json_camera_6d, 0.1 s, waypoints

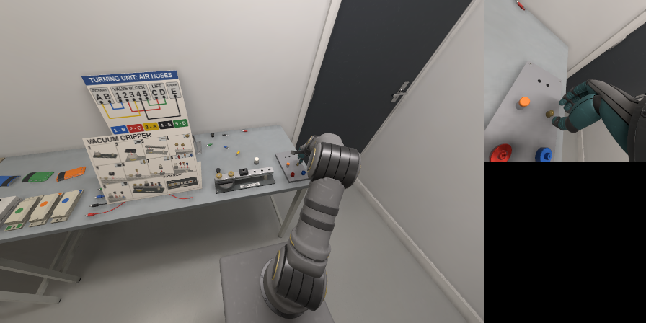R 303 -10 846, 1 70 72, 21 -70 68, 23, tips 12 21 104, 18 57 105, 4 57 106. Base. Camera 1517, 0 -69 -72
{"arm": {"position": [0.303, -0.010, 0.846], "rotation": [-0.977, -0.147, 0.151, 0.211, -0.703, 0.679], "gripper": 0.023, "thumb": [0.012, 0.021, 0.104], "index": [0.018, 0.057, 0.105], "middle": [0.004, 0.057, 0.106]}, "base": [0.000, 0.000, 0.000]}

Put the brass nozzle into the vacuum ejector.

{"arm": {"position": [0.302, 0.005, 0.869], "rotation": [-0.977, -0.148, 0.151, 0.211, -0.703, 0.679], "gripper": 0.022, "thumb": [0.012, 0.023, 0.104], "index": [0.018, 0.056, 0.105], "middle": [0.004, 0.056, 0.106]}, "base": [-0.001, 0.001, 0.000]}
